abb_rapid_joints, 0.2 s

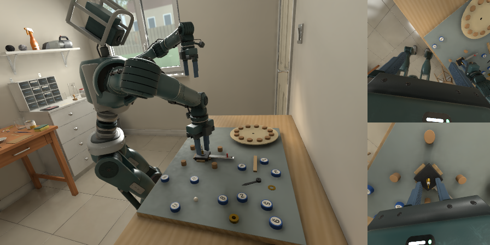R joints -30 100 4 128 -100 65 -67, 305 -368 57, 0 -1 -100, 94 34 0, 35. L joints 109 0 -81 77 -74 102 -99, 410 -76 325, 0 0 -100, 0 -100 0, 110. Torso joints 387. Base. Camera 29 -1015 453, 29 89 -36, 93 -35 -13
T_ROB_R: MoveAbsJ [-29.9,99.6,4.2,127.5,-99.9,64.7,-67.0], vmax, fine, tool0;
T_ROB_R: g_MoveTo 34.5;
T_ROB_L: MoveAbsJ [108.5,-0.1,-80.9,77.2,-73.5,102.4,-99.4], vmax, fine, tool0;
T_ROB_L: g_MoveTo 110.0;
Set_torso [386.5];
Set_base [0.0,0.0,0.0];

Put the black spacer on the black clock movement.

T_ROB_R: MoveAbsJ [-14.5,92.9,-1.3,129.1,-98.1,76.5,-69.3], vmax, fine, tool0;
T_ROB_L: MoveAbsJ [108.6,-0.2,-80.9,76.9,-73.5,102.6,-99.5], vmax, fine, tool0;
Set_torso [384.3];
Set_base [0.0,-0.1,0.0];
